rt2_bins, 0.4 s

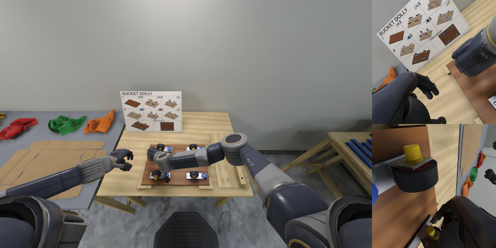R 484 167 60, 74 -16 -65, -1 97 -25, 16, tips 15 25 125, 15 69 126, 6 43 72, -10 40 65, -21 39 57. L 381 302 137, 0 -1 -100, -100 0 0, 42, tips 15 -18 124, 24 -75 125, 6 -76 125, -10 -40 66, -21 -40 59. Base. Head 0 49. Camera 111 3 757, 66 0 -75, 0 -100 0

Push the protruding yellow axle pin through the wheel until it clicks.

0 125 128 128 128 128 128 212 128 128 128 128 128 128 128 128 129 128 128 128 128 128 129 128 128 128 128 128 128 143 128 128 128 128 128 128 128 128 128 128 128 128 128 128 128 128 128 128 128 128
